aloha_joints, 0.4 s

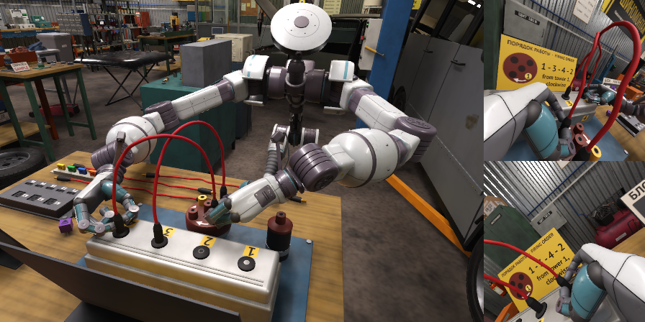R joints 108 41 -65 63 101 -23 48, 1085 -230 129, 35 88 -31, 93 -37 2, 5, tips 25 40 134, 27 74 135, 9 56 78. L joints 120 28 -80 71 104 -36 38, 969 -68 123, -13 -78 -62, -98 19 -4, 9, tips 27 -34 134, 27 -70 136, 9 -56 78. Torso joints 279. Base. Camera 1450 140 536, -85 -25 -47, -29 96 2
[2.092, 0.492, -1.389, 1.240, 1.812, -0.629, 0.668, 0.07, 0.027, -0.034, 0.134, 0.027, -0.070, 0.136, 0.009, -0.056, 0.078, 1.891, 0.708, -1.127, 1.103, 1.770, -0.393, 0.832, 0.04, 0.025, 0.040, 0.134, 0.027, 0.074, 0.135, 0.009, 0.056, 0.078, 0.279, 0.000, 0.000, 0.000]

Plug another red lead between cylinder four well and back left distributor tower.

[2.130, 0.534, -1.408, 1.270, 1.811, -0.656, 0.684, 0.17, 0.025, -0.028, 0.134, 0.026, -0.082, 0.135, 0.009, -0.054, 0.088, 1.901, 0.767, -1.143, 1.163, 1.741, -0.420, 0.849, 0.13, 0.024, 0.034, 0.134, 0.025, 0.083, 0.135, 0.009, 0.054, 0.088, 0.278, 0.000, 0.000, 0.000]
